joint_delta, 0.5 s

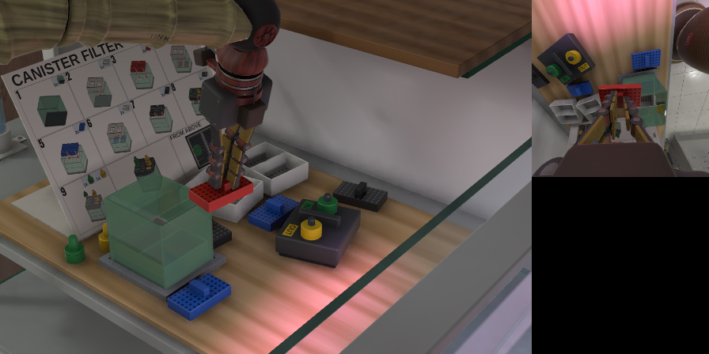R joints -2 7 10 87 17 74 84, 584 97 1039, 1 28 -96, -100 -6 -3, 11. Torso joints 21. Base. Camera -44 -833 1681, 53 69 -50, 79 -61 0

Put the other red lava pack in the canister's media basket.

R386442507555484498536489
